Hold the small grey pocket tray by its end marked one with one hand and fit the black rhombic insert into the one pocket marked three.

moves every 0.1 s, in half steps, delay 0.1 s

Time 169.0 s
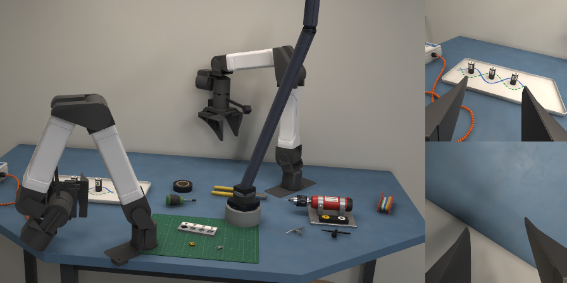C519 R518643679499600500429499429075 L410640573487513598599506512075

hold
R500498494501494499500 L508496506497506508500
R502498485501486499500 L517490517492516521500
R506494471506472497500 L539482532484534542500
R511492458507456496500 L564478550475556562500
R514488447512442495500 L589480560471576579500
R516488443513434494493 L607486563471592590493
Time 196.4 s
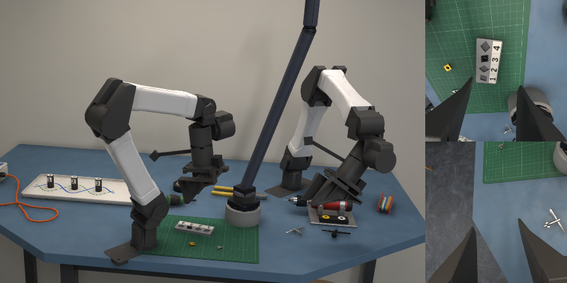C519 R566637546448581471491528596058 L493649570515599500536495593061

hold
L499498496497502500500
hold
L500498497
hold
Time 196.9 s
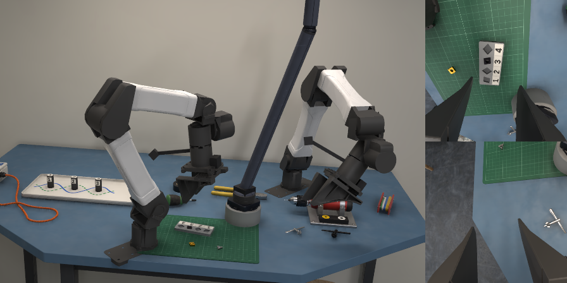C519 R566637546448581471491528596058 L493649569515599499537496593061

hold
hold
hold
hold
hold
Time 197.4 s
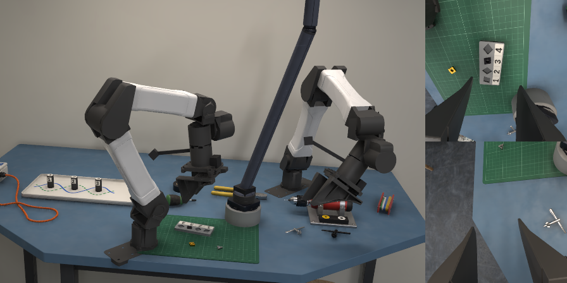C519 R566637546448581471491528596058 L493649569515599499537496593061

done
